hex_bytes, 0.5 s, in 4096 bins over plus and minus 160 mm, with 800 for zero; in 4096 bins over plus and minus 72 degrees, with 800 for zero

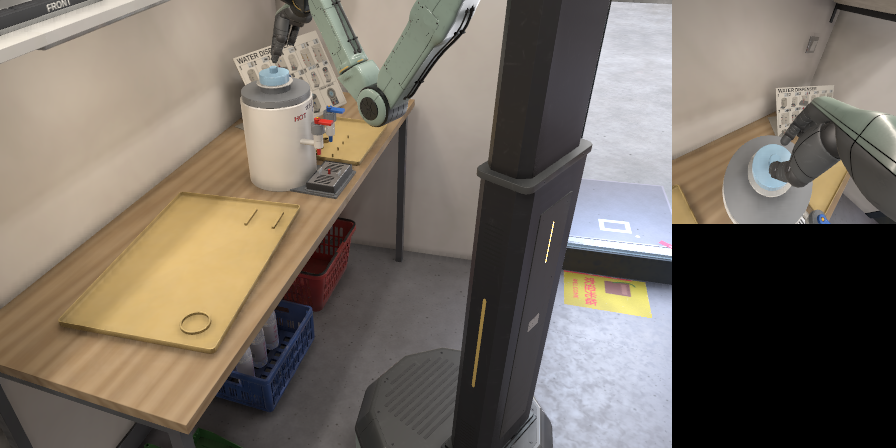R -188 495 1628, -38 93 -5, -14 0 99, 20, tips 20 28 149, 20 83 150, 9 52 79, -14 51 71. Base. Camera 1683, -2 55 83, 100 4 0

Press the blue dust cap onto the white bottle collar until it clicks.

472645616800800800AA18007928018018738007F980D8598087E1854800800800
